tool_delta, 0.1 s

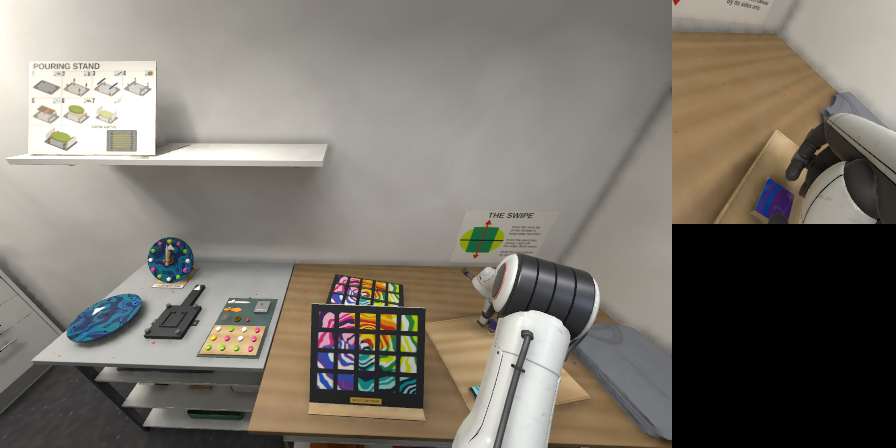R 607 763 555, 0 100 0, 98 0 21, 27, tips 23 33 154, 23 101 157, 9 62 105, -14 57 94, -30 56 84. Base. Camera 792, 0 50 87, 100 0 0

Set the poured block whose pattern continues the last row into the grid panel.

R500499500500500500499t500500500i500500500m500500500r500500500l500500499 B500500500
